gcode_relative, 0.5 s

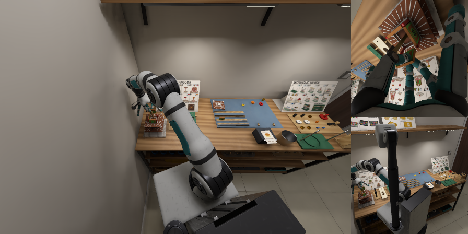R 656 131 1076, -15 -24 -96, 94 -34 -6, 4, tips 0 -9 145, 100 -32 140, 6 9 146, -5 8 146, -89 -29 145. Base. Camera 15 162 1761, 58 -22 -79, -35 -94 0

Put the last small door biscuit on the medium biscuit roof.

G91 G1 X-0.5 Y1.2 Z-5.0 A0.0 B0.0 C0.0 S0.0
